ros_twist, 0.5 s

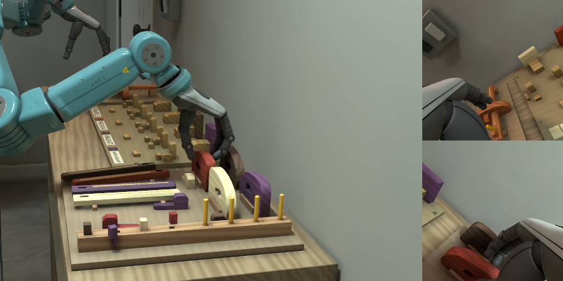R 410 -599 73, 2 -1 -100, 96 -27 2, 30, tips 15 24 124, 24 70 125, 6 69 125. L 436 101 154, 0 0 -100, -100 0 0, 96, tips 15 12 123, 21 -106 124, 4 -106 125. Base. Camera -162 -1548 424, 50 82 -28, 86 -51 4

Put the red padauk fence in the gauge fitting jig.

right_twist: {linear: {x: 0.000, y: 0.000, z: -0.014}, angular: {x: 0.00, y: 0.00, z: 0.00}}
right_gripper: {position: 0.027}
right_thumb: {thumb_x: 0.000, thumb_y: 0.006, thumb_z: 0.000}
right_index: {index_x: 0.000, index_y: -0.006, index_z: 0.001}
right_middle: {middle_x: 0.000, middle_y: -0.006, middle_z: 0.000}
left_twist: {linear: {x: 0.000, y: 0.000, z: 0.000}, angular: {x: 0.00, y: 0.00, z: 0.00}}
left_gripper: {position: 0.096}
left_thumb: {thumb_x: 0.000, thumb_y: 0.000, thumb_z: 0.000}
left_index: {index_x: 0.000, index_y: 0.000, index_z: 0.000}
left_middle: {middle_x: 0.000, middle_y: 0.000, middle_z: 0.000}
cmd_vel: {linear: {x: 0.000, y: 0.000}, angular: {z: 0.000}}
